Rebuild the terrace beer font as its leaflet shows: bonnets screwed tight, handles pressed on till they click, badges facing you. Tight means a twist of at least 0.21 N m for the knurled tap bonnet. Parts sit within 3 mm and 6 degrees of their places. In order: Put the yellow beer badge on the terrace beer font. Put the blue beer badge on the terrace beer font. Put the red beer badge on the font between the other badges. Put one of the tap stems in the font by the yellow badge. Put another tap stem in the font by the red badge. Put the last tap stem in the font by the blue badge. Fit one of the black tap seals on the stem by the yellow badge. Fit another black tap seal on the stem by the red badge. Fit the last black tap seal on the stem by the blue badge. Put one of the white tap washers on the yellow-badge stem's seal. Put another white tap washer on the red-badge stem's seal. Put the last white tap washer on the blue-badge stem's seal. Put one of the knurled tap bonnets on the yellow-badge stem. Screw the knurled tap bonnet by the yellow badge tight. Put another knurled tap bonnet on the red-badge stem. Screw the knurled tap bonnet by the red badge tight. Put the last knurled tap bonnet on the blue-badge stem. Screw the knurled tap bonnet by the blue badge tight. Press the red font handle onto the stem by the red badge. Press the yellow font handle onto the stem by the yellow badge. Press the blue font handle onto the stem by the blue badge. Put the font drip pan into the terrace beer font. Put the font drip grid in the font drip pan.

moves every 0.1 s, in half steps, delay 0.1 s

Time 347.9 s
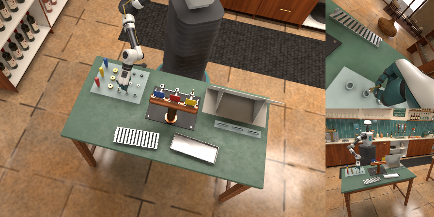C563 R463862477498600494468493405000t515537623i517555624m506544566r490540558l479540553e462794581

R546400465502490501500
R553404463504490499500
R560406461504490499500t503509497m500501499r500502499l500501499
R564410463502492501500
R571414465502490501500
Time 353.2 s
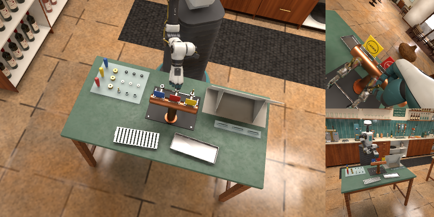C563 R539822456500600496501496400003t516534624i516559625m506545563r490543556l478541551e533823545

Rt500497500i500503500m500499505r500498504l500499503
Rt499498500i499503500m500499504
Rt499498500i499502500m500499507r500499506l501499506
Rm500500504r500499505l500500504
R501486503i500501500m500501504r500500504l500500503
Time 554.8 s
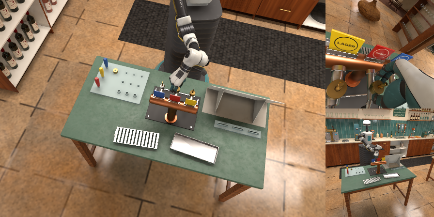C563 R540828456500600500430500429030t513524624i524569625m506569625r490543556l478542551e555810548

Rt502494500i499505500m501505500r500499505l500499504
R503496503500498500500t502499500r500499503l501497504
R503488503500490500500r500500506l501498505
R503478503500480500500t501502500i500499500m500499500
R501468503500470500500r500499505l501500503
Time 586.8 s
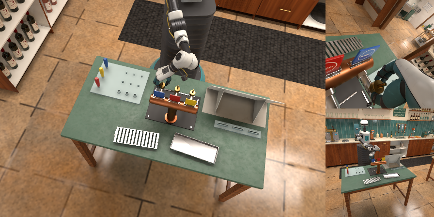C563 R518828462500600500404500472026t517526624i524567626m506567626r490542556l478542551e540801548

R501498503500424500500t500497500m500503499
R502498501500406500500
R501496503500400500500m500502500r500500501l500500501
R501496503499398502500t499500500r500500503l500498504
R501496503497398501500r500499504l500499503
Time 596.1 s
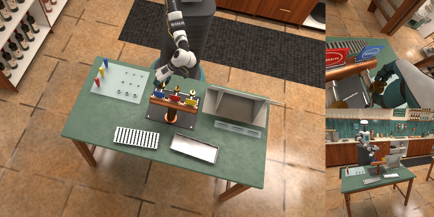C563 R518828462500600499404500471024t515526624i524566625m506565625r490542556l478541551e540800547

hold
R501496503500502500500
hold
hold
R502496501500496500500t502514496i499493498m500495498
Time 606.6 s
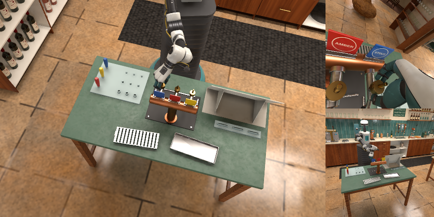C563 R518829462500600500442500418032t515523624i524571625m506570625r490543556l478542551e535812555

R501496503500398500500t500499500m500501500r500499504l500499503
R501496503501398498500r500497505l501498506
R503496503500396500500m501501501r500499506l500499504
R503496503500398500500
R503496503501398498500i500501500r500501504l500500502
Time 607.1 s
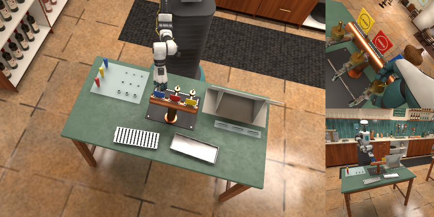C563 R518829462499600500531500405034t515522624i524571625m506571625r490541563l478540556e518813555

R501496503501398498500r500500502
R501496503501396498500r500500502
R501496503501398498500l500500502
R501494503501414498500r500499501
R503494503501432498500
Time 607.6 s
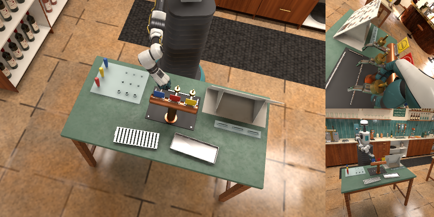C563 R518829461499600499593500463034t515522624i524572625m507571626r490541566l478540559e509797544

R502494505501460498500l501500501
hold
Rl501499500
hold
Rt500505500i500496501m500494500
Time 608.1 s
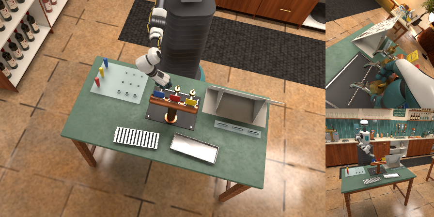C563 R518828462501600500598499480034t515522624i524572625m507571626r490540566l479539559e509790540

R504498501499504502500
R504498501499506502500t500505500i499495500m500494500
R503498503500508500500t501500500i499493500m500500499
R501496504500512500500i500493499
R501496503500530500500t501505499i500497499m500496499
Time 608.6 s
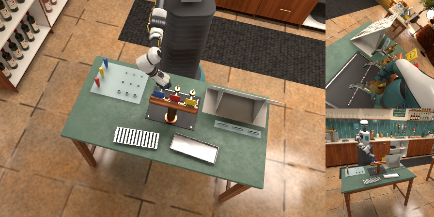C563 R518828462500600500597500474028t515524625i524566626m507567625r490540566l479539559e509792541

R501498503500552500500t501513497i499496498m499493498r500501498l500501498
R501498504500576500500t502516496i498495498m499492498r500500497l501500497
R501498504500592500500i499494498
R501496503500600500500i499492498m500492498r500500497l501500497
R503496503500600500500t502515496i499491498m500491497r500500497
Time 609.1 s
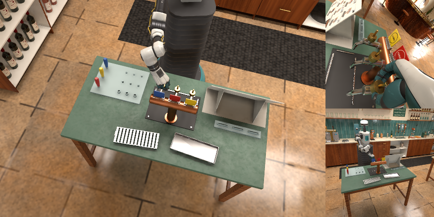C563 R518829462500600500559500419025t515527624i524567625m506566625r490540563l479539556e512810553

R504498501500602500500t501517495i498490497l500500498
R503498503500602500500m500490496r500500497l500500498
R501496503502602501500l500500498
R501496503501602503500r500501497l500501498
R501496503501602503500
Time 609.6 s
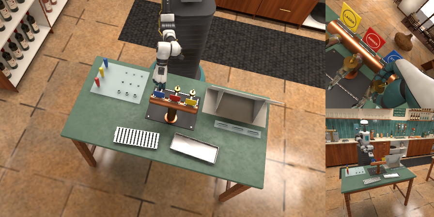C563 R518829462501600500470500405024t515527624i524566625m506566625r491540559l479540553e530814557

R501496503501602503500
R501496503502602501500r499501499l500501499
R501496503499600502500
R501496503499584502500
R501496503499568502500m500491497r500501499l500501499
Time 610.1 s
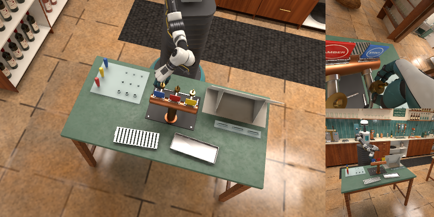C563 R518829462500600500408500461024t514526624i524566625m506565625r490541557l478541552e539803549

R501496503500538500500
hold
Ri499492498r500502499
R501496504500500500500
Rt502513497i499494499m499493498r500501500
R501496503500496500500t500504499i499498499m500498499r500499500
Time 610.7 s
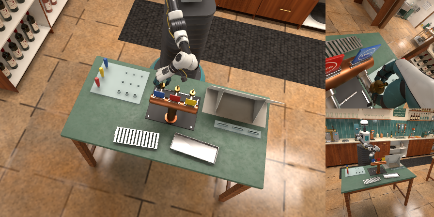C563 R518829462500600500403500478024t515526624i524566625m507565625r490543556l478542551e540798546

R501496503500488500500t500499500i500501500m500501500
R501496503500470500500t499497500i500503500m500503500r500499500
R503496503500448500500t499497500i500504500m500504500
R503496503500424500500
R501496503500408500500t500499500m500503500r500499502l500499501
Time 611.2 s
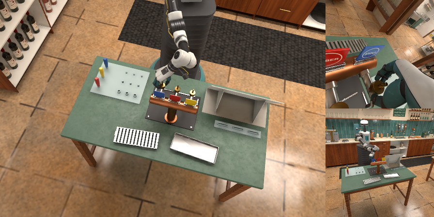C563 R518829462500600500413500451031t514523624i524569625m506569625r490542556l478542551e538806552

R501498503498398499500r500499504
R501498503498396499500i500501500l501498505
R501496503500398500500t501500500r500499506l501499504
R502496501500398500500l500499503
R504496501500398500500r500500504l501498503
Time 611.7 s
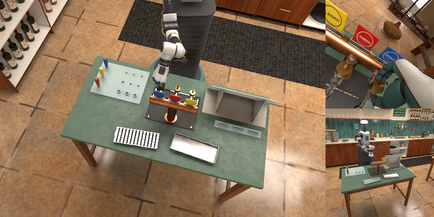C563 R518829462500600500485500401034t515522624i524571625m506571625r490540562l479540555e525815557

R503496503500398500500r500500502
R501494503501396498500r500500502l501499503
R501496503501398498500
R501496503501396498500
R501496503501400498500r500500501l500501501
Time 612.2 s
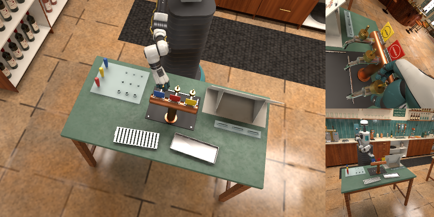C563 R518829462499600500570501429034t515522624i524571625m506571625r490540565l479538559e510805549

R501494503501414498500
R503494503501432498500
R504494506501462498500
hold
hold
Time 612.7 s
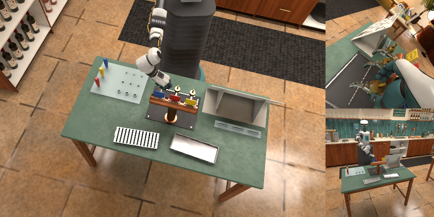C563 R518829462500600500598500480034t515522624i524571625m506571625r490540566l479539559e510790540

hold
R501498503499504502500t500505500i500495500m500495500
R501498503499506502500
R503496503500508500500m500495500
R501496503500512500500t500499500i500495500m500499500
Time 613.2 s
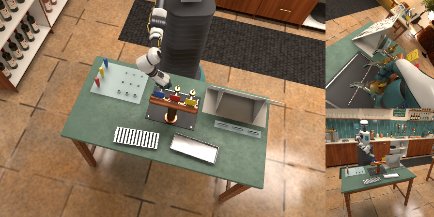C563 R518829462500600500598500478028t515525624i524568625m506568625r490540566l479539559e509791541

R501496503500524500500t501506499i499497500m500497499
R501496503500538500500t502519495i498492498m499491497r500500498l500500498
R501496503500544500500t503526492i498490496m499488495r500500497
R501496503500546500500t503524492i498489496l501500497
R501496503500546500500t502524492i498487496m500488495r500500497
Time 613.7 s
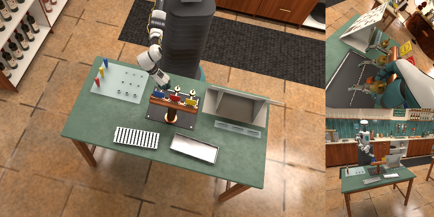C563 R518829462500600500587500451024t515527624i524566625m506566625r491540564l479539558e509802547

R503496503500546500500r500500497l501501497
R503496503499546502500
R503496503499544502500r500500497l500500498
R501496503500546500500r499500497l500500498
R502496501500546500500
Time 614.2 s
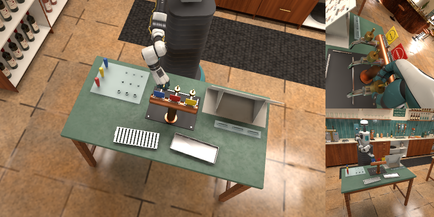C563 R518829462500600500560500420023t515528624i524566625m506566625r491540560l479540554e512810553

R501496503500544500500r500501497l500501498
R501496503499544502500
R501496503499546502500
R501496503499546502500r499501499l500501499
R501496503500546500500
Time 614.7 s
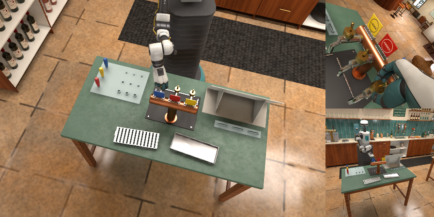C563 R518829462500600500522500403023t515528624i524566625m506566625r491541557l479541552e520814556

R501496503500546500500
R501496503499544502500r500502499
R501496503499546502500
R501496503500546500500t504526491i498486496m500486495
R501496503500544500500t504530489i497484495m500485494
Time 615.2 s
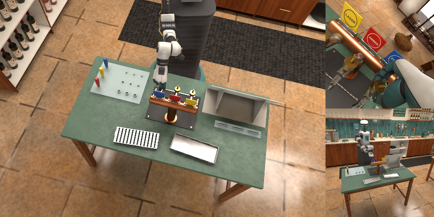C563 R518829462500600500485500401023t514528624i524566625m506566625r490543556l478541551e527815557

R499496502499546502500t506533487i497483494m499483493
R499496502501546503500
R501496503502546501500
R499496504500546500500
R499496504500546500500
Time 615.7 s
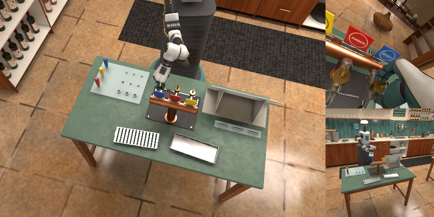C563 R518829462500600500443500418023t511528624i524565625m506566625r490543556l478541551e535812555

R499494504500544500500
R499494504499536502500t511533487
R498496506501524503500
R500496506502516501500t514534487i497485495
R501496503500516500500
